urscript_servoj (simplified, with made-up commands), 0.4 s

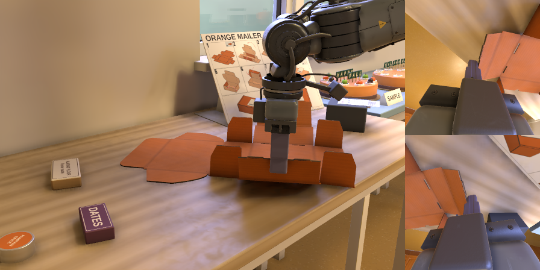R joints -13 4 -5 93 -11 -79 21, 335 -219 865, 0 0 -100, -7 -100 0, 0. L joints -9 -1 4 89 1 -80 -9, 368 272 867, 0 0 -100, -7 -100 0, 0. Torso joints 748. Base. Camera 404 945 1133, 14 -94 -30, -99 -14 0
right: servoj([-0.2355, 0.0655, -0.0929, 1.6171, -0.1931, -1.3729, 0.3650])
right: rq_move(255)
left: servoj([-0.1552, -0.0124, 0.0732, 1.5483, 0.0141, -1.3892, -0.1585])
left: rq_move(255)
set_torso([0.748])
set_base([0.000, 0.000, 0.0000])

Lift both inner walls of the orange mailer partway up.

right: servoj([-0.2413, 0.0596, -0.1198, 1.6661, -0.1817, -1.4175, 0.3810])
right: rq_move(254)
left: servoj([-0.1689, -0.0117, 0.0390, 1.6022, 0.0287, -1.4322, -0.1404])
set_base([0.000, 0.000, -0.0002])
